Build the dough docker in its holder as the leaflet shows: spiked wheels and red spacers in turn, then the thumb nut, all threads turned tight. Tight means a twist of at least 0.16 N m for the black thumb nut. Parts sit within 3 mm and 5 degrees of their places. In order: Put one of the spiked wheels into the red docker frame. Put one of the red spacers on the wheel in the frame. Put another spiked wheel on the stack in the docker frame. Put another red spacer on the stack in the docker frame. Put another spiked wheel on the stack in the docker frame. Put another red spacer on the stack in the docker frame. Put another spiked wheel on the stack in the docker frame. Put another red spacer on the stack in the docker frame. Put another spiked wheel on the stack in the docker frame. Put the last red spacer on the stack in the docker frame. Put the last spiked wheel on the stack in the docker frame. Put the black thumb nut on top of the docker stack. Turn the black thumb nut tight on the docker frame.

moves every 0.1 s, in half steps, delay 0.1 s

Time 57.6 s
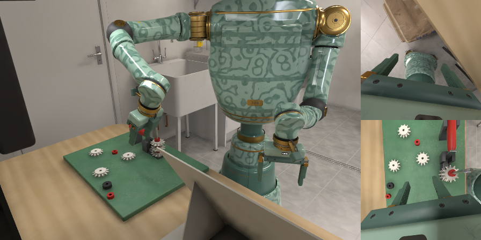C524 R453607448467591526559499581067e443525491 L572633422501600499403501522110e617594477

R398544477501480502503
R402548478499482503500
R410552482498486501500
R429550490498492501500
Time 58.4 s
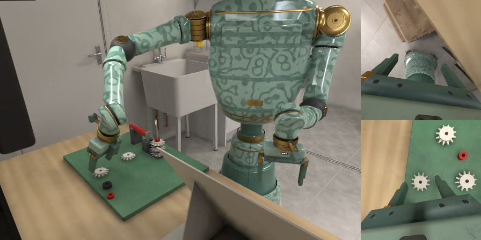C524 R423624442463591520547499588070e445536491 L572633422501600499403501522110e617594477

hold
R497518499
R497534497
R497536497
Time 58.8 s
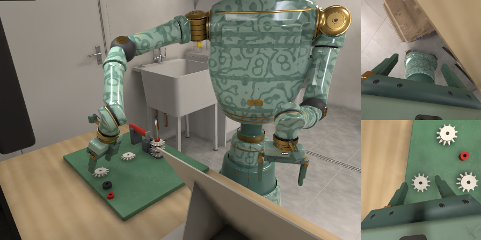C524 R423626442463591520546500589070e445537491 L572633422501600499403501522110e617594477

R499528498
R500514500
hold
R501502502500498500482
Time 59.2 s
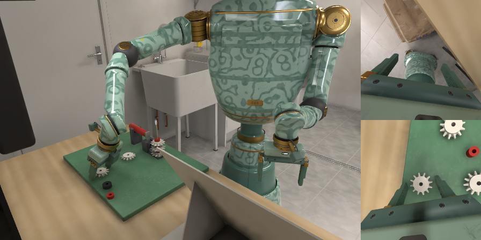C524 R422632441462591520547500588070e448540489 L572633422501600499403501522110e617594477

hold
R501502502500500500500
hold
R503492501
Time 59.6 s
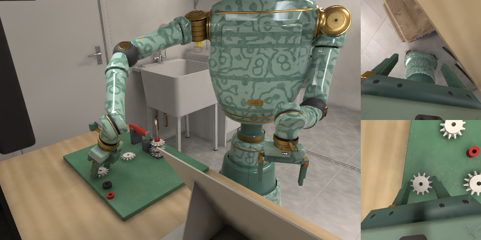C524 R422632441462590519546500589055e447540489 L572633422501600499403501522110e617594477

R503476503
R513450508500502500500e482464516
R529430518500504500500e477450525
R545420527500510500500
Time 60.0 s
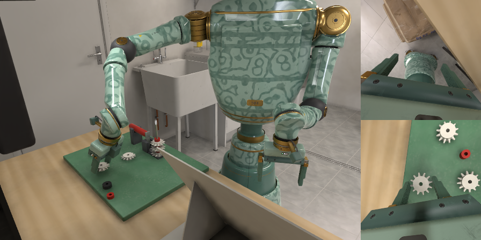C524 R425625442462591519547501588055e445537491 L572633422501600499403501522110e617595477

R556420536502516499500
R565424542502518499500
R569428542502520499500
R571432544502522499500
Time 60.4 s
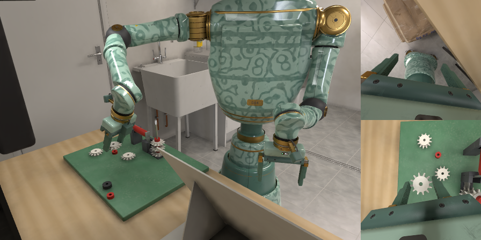C524 R437609450465591522556501583055e440527498 L572633422501600499403501522110e617594477

R574434545503522501500
R577440548503522501500
R582450551502522499500
R582466551502518499500
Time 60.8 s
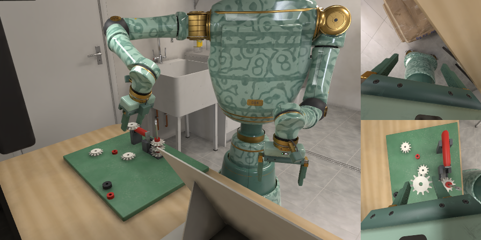C524 R453595459468591527568502574055e439520502 L572633422501600499403501522110e617594477

R582484549502514499500
R569500542
R550506530502504499500
R529506518
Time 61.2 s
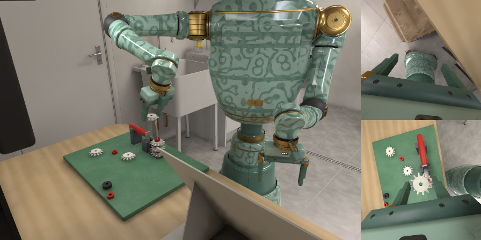C524 R470593469470590531574501568055e440517500 L572633422501600499403501522110e617594477

hold
hold
hold
R500502500
R499506498
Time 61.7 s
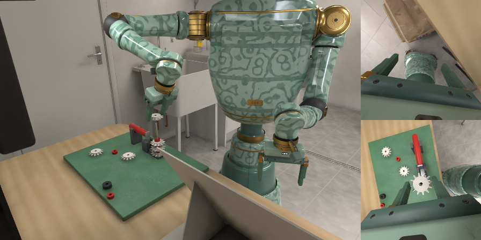C524 R471594470471590531574501567055e440517499 L572633422501600499403501522110e617594477

R499512498
R500518500
R501530502
R501544502499500498500
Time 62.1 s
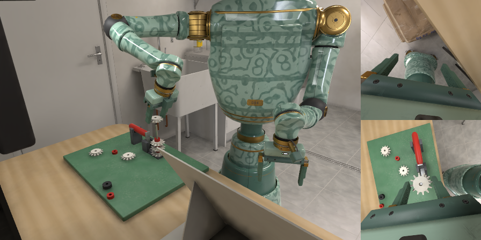C524 R471596469471590531574501567055e440518498 L572633422501600499403501522110e617594477

R500560500
R500568500
R500558500
R501538502498500501510
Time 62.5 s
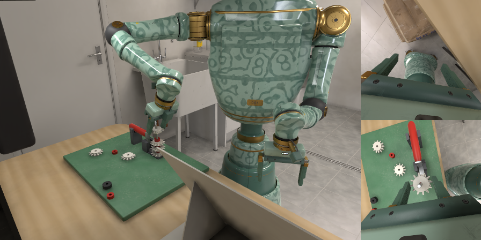C524 R471610469471590532574500567055e442526495 L572633422501600499403501522110e617594477

R503518501498500501509
hold
hold
hold
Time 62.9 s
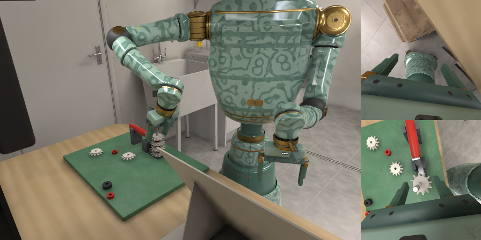C524 R471614469471590531574501567064e442528495 L572633422501600499403501522110e617594477

hold
R505478490
R508454474500498500500e505470484
R504440448500490500500
R494442426502478499497
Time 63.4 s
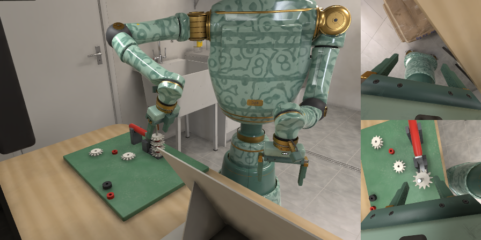C524 R472608465471591530573501568064e442525493 L572633422501600499403501522110e617594477

R478458408502466499500
R465480400500456500491
R454500399500448500500
R449516403500442500489
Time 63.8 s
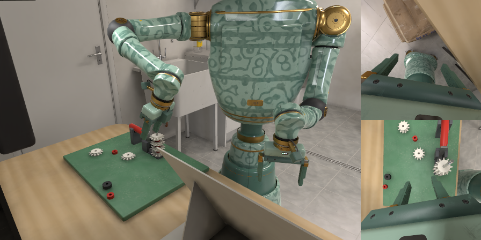C524 R466600446464591522552499585052e446521486 L572633422501600499403501522110e617594477

R445532411498440501500
R442542416498442501491
R441554423498444501500
R442562429498446501500
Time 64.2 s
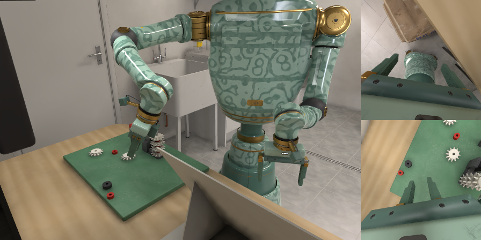C524 R454607427459591506513499599032e448528483 L572633422501600499403501522110e617595477

R442566435498452501500
R446564438496462499500
R454554450496478499500
R465538465498490501497
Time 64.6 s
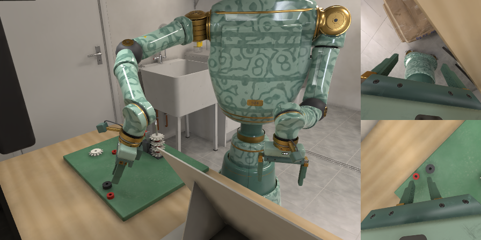C524 R442621413459591494482499598032e452538480 L572633422501600499403501522110e617595477

R482522483
hold
hold
hold
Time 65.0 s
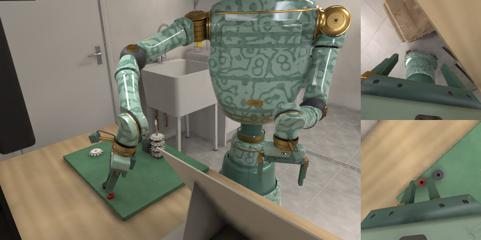C524 R439625410459591492480499598029e456542477 L572633422501600499403501522110e617595477

R500500500498500501500
hold
hold
hold
R500516500
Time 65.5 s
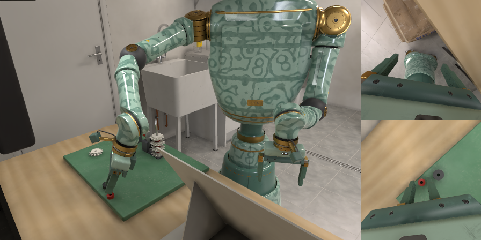C524 R439625409459591491480500598029e456542478 L572633422501600499403501522110e617594477

R498532501
R500534500501502502500
R502526499500502500488
R500514500500500500500e508502493
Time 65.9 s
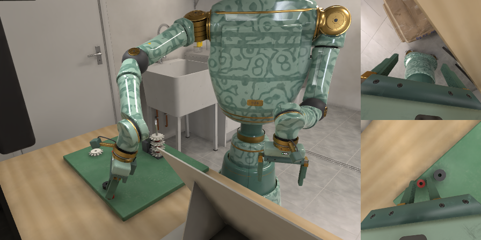C524 R438630409459591492481500598029e458545476 L572633422501600499403501522110e617595477

R501504502
hold
hold
hold
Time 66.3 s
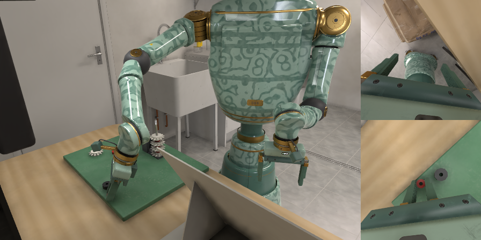C524 R438632409458591492481500598021e459545476 L572633422501600499403501522110e617594477

R501498502
R501484504500500500495
R503462509
R513440525500506500500
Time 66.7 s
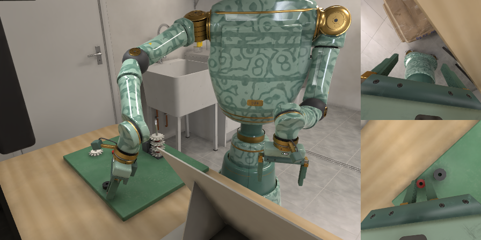C524 R439630410458591492481500598021e458545476 L572633422501600499403501522110e617595477

R523430545500514500500
R533428561500528500500
R537434574502540499500
R539440580502548499500
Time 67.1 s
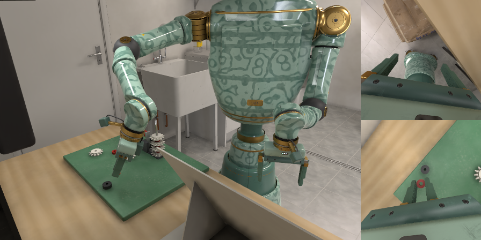C524 R445614422458591498499501600021e448534485 L572633422501600499403501522110e617594477

R541446579502552499500e483460518
R540448577503552501500e487458513
R538450576503552501500e489460512
R540452577502552499500
